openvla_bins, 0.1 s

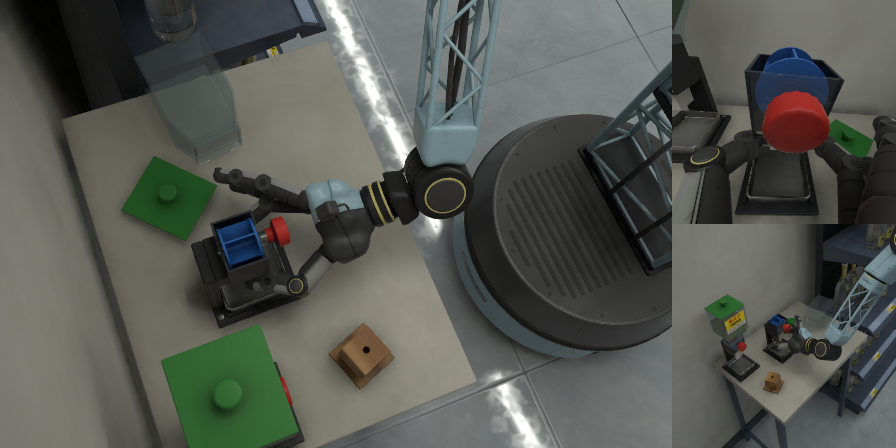R -116 45 1005, -91 38 15, -34 -91 23, 42, tips 0 -34 176, 30 116 164, 0 32 178, -30 116 164. Camera 1075, 8 -32 -94

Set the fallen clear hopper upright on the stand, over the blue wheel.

128 128 128 128 128 128 72 128 128 128 128 129 127 128 128 128 128 128 128
